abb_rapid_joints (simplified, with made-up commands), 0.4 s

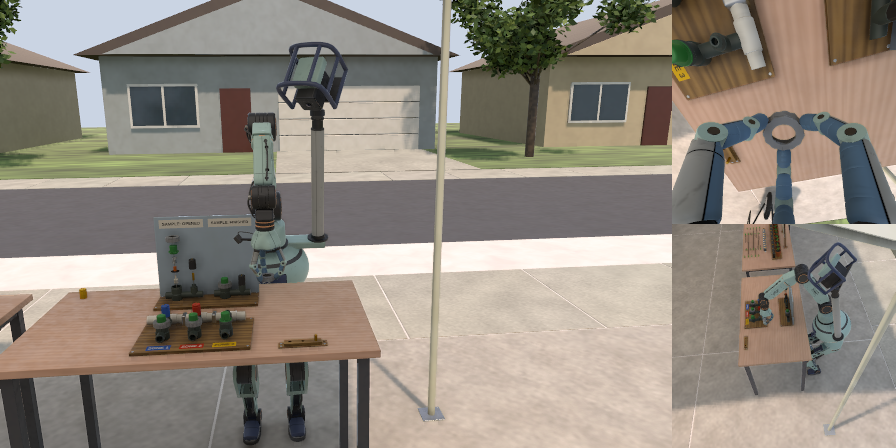R joints -2 14 106 0 50 -134, 440 13 151, -1 0 -100, -72 69 1, 42, tips 0 -29 146, 24 15 146, -26 15 146. Torso joints 160. Base. Camera 2027 84 685, -97 9 -23, 10 100 -1
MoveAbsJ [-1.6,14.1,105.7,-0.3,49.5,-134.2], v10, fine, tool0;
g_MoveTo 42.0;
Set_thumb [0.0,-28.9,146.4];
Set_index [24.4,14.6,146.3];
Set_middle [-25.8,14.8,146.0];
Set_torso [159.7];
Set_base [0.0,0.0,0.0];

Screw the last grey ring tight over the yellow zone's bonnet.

MoveAbsJ [6.4,25.9,87.6,1.1,55.5,-155.5], v300, fine, tool0;
g_MoveTo 27.0;
Set_thumb [0.0,-15.3,141.6];
Set_index [7.8,4.3,139.5];
Set_middle [-9.8,5.5,139.6];
Set_base [-0.1,0.1,0.0];
